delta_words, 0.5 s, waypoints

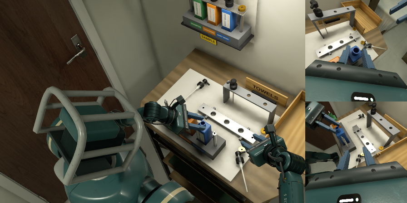R 143 978 492, -36 61 70, 89 -1 46, 40. L -19 1020 609, 81 59 2, 4 -1 -100, 36. Base. Camera 1203, -16 80 58, 98 20 0

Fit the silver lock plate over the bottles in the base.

R left 28 down 51 away 115 tipnear 23 ccw 9 tipright 16 open 26 L left 65 up 46 away 72 tipaway 0 B500500500
